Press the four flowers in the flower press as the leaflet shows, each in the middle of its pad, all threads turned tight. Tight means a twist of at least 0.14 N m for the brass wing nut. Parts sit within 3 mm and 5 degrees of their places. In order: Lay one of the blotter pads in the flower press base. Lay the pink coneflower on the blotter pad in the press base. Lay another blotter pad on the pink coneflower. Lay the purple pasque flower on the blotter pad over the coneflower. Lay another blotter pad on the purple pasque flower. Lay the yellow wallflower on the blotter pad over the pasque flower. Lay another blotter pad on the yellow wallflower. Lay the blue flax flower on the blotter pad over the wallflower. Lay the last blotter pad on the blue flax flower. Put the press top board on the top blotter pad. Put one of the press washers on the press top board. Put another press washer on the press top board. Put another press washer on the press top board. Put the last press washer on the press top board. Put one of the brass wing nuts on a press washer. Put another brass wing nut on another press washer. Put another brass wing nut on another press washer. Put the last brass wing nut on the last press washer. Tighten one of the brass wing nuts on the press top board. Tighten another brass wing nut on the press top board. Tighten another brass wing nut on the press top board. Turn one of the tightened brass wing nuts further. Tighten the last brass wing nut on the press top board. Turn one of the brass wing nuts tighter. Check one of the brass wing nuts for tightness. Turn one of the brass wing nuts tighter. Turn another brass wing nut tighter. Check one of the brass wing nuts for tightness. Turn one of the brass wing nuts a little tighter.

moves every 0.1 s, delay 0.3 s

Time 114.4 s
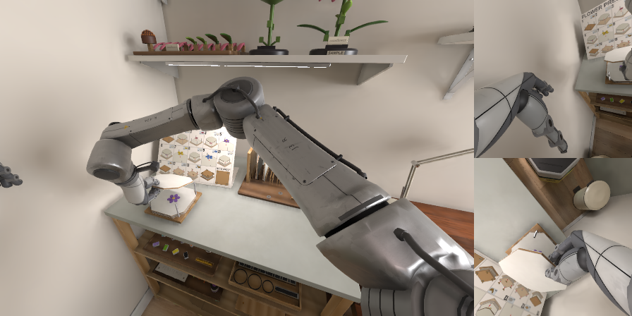C530 R427601365502544590486589457001t517541634i526558635m507559635r489547560e505524338 L373564312500600500545500411104t509510633i525388635m506387635r489387631e355522208 E473530

Rt499516494
Rt499515494
Rt499515494
Rt499516494i499495498
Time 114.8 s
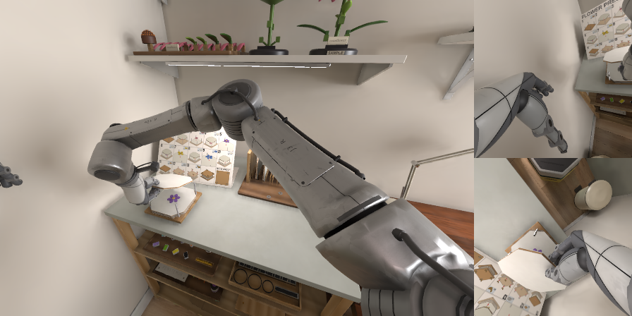C530 R427602366502543590487589457001t517541634i526558635m507559635r489547560e504525338 L373564312500600500545500411104t509510633i525388635m506387635r489387631e355522208 E473530

Rt499516494
Rt499516494
Rt499515494
R502499500t499515494
R503500500t499515494
R503500500t499515494
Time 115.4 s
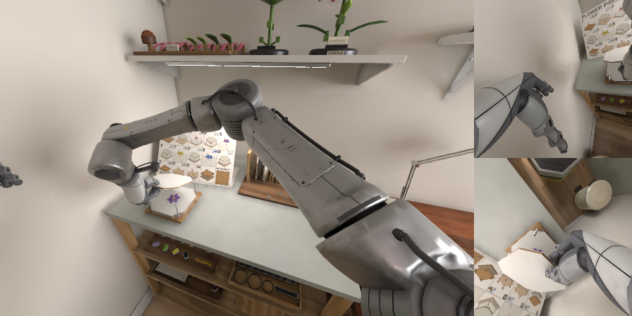C530 R427601366501543590487589457001t517541634i526558635m507559635r489547560e504525338 L373564312500600500545500411104t509510633i525388635m506387635r489387631e355522208 E473530

Rt499515495
Rt499515495
Rt499515495
Rt499515494
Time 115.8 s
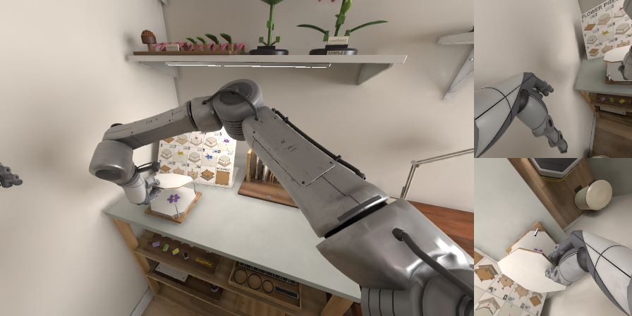C530 R427602367501543590487589457001t517541634i526558635m507559635r489547560e504525338 L373564312500600500545500411104t509510633i525388635m506387635r489387631e355522208 E473530

R503501500499500502500t499515494
R504504500499499503500t499515494
R505509500499498503500t499515494
R504513500t499515495
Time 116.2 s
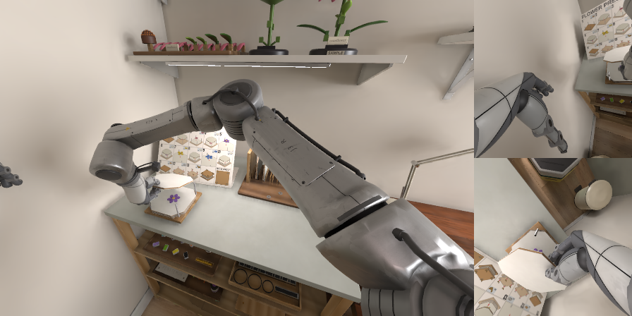C530 R427602367501543590487589457001t517541634i526558635m507559635r489547560e504525338 L373564312500600500545500411104t509510633i525388635m506387635r489387631e355522208 E473530

R502516500t499515495
R501518499502500500500t499515495
R501519498503500500500t499515494
R501520498503500499500t499515494
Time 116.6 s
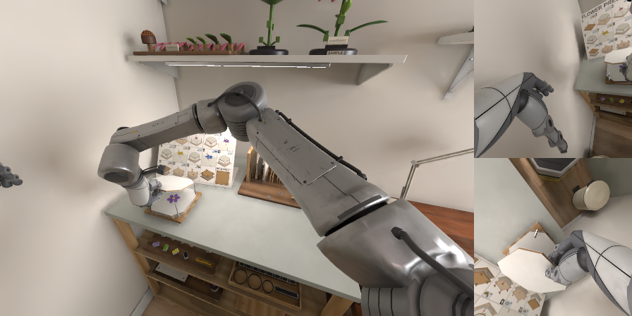C530 R428606367498545589484588456001t517541634i526558635m507559635r489547560e507527340 L373564312500600500545500411104t509510633i525388635m506387635r489387631e355522208 E473530

R502521498504500499500t499515494
R501519498505500499500t499515494m499496498
R501517498506499498500t499515495e485509493
R501515498506500498500t499515494e484508492
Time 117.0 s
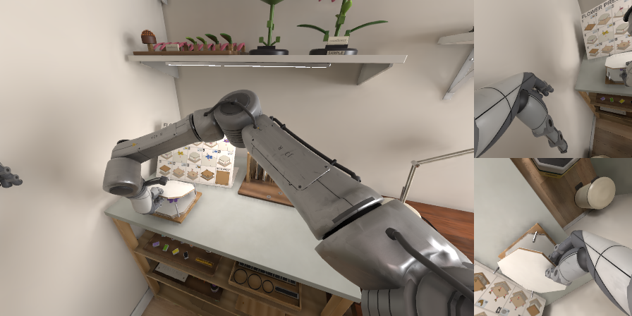C530 R428614367499542591485590458001t517541634i526558635m507559635r489547560e504531340 L373564312500600500545500411104t509510633i525388635m506387635r489387631e355522208 E473530

R501514498506500498500t499515495
R501511498506500498500t499515495
R502508499505500499500t499515495
R501504499t498515495
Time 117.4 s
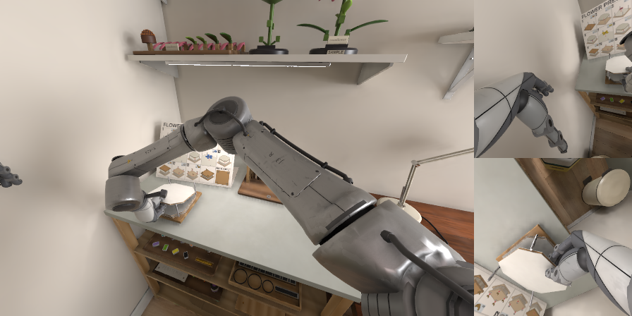C530 R428621367500534594487593466001t517541634i526558635m507559635r489547560e499534337 L373564312500600500545500411104t509510633i525388635m506387635r489387631e355522208 E473530

Rt498515494
Rt498515494
Rt498515494
Rt498515495
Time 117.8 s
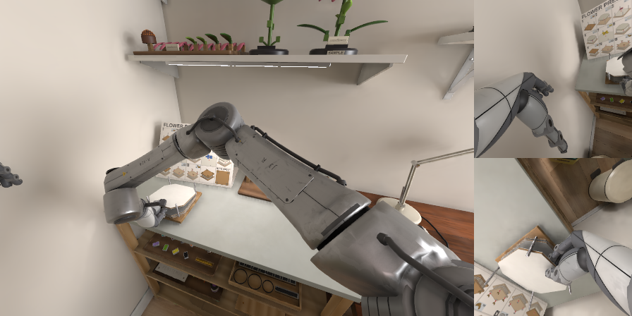C530 R428625366500528596489595472002t517541634i526558635m507559635r489547560e495537335 L373564312500600500545500411104t509510633i525388635m506387635r489387631e355522208 E473530

Rt499509497i499497499m500498499
R502499500499500500500t500501500i500499500m500499500
R502499500497500501500t500499500i500501500m500501500
R502498500493500503500
R502498500489500504500i500501500m500501500
R502498500486500504500t500500499i500502500m500502500
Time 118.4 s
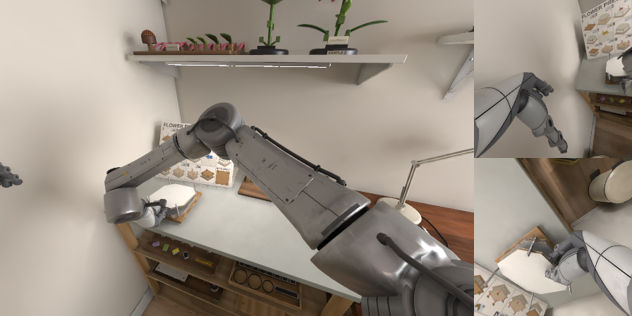C530 R428625366500529596489595471003t517540635i526559635m507560635r489547560e495537336 L373564312500600500545500411104t509510633i525388635m506387635r489387631e355522208 E473530

R500498497487500504500t499496500i500505500m500505500
R499498492492500503500t499494500i500506500m500506500r500498505
R498498488496499501500t499496500
R496496486m500501500r500499506
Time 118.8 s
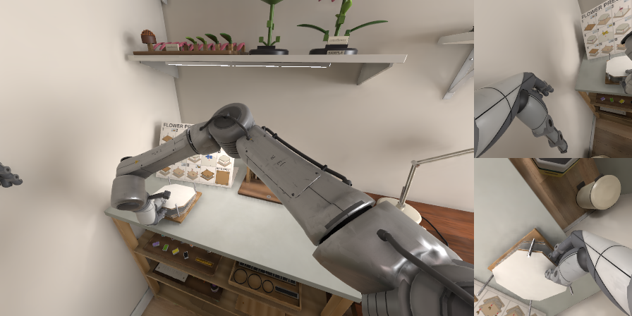C530 R428625366499545590484588456006t517539634i526561635m507562635r489547560e501538340 L373564312500600500545500411104t509510633i525388635m506387635r489387631e355522208 E473530

R496491486r500499506
R498484487r500499505
R499475490r500499504
R499467492
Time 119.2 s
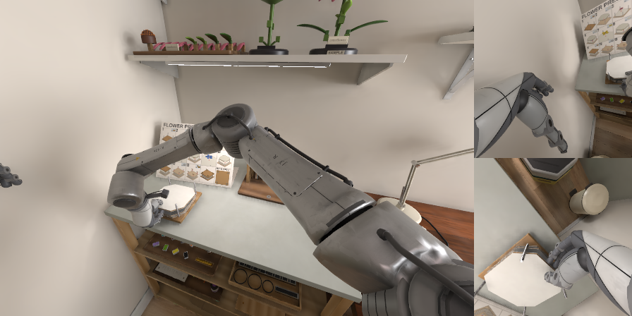C530 R426625361497550587483585451016t516534634i526566635m507567635r489545566e503538341 L373564312500600500545500411104t509510633i525388635m506387635r489387631e355522208 E473530

R500466494
R500474496
R501484497
hold
